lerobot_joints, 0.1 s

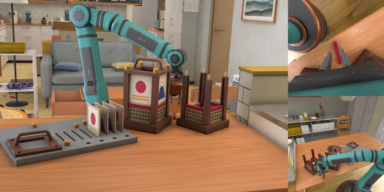R joints -42 -16 130 0 65 73, 360 264 66, 1 0 -100, 52 85 0, 28. Camera 1846 -696 519, -86 45 -24, 46 89 3
{"j1.pos": -41.5, "j2.pos": -16.2, "j3.pos": 130.4, "j4.pos": -0.3, "j5.pos": 65.4, "j6.pos": 73.2, "grip.pos": 25}

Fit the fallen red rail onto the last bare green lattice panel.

{"j1.pos": -41.6, "j2.pos": -15.8, "j3.pos": 131.6, "j4.pos": -0.3, "j5.pos": 63.6, "j6.pos": 73.2, "grip.pos": 25}
